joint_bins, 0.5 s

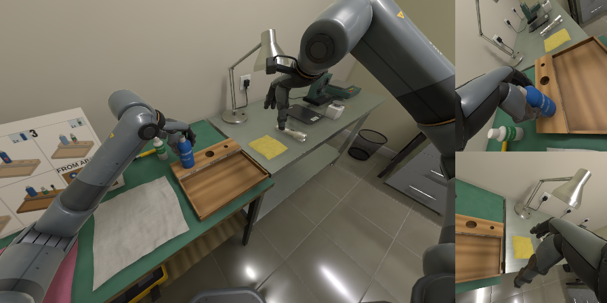R joints 66 70 -27 108 -108 97 -135, 526 -168 276, 0 0 -100, 100 0 0, 96, tips 17 -13 122, 29 106 123, 6 107 125, -18 107 121. L joints 35 42 -19 123 54 -91 16, 555 130 136, 2 0 -100, -80 60 -1, 44, tips 17 -18 123, 26 -78 125, 6 -79 125, -15 -72 121. Torso joints 538. Camera 133 -5 498, 73 -4 -68, -6 -100 0

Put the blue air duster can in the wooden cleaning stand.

128 128 128 128 128 128 128 255 128 128 128 128 128 128 128 128 128 128 128 128 123 128 125 128 124 133 126 76 128 126 128 128 129 128 128 128 128 128 128 128 128
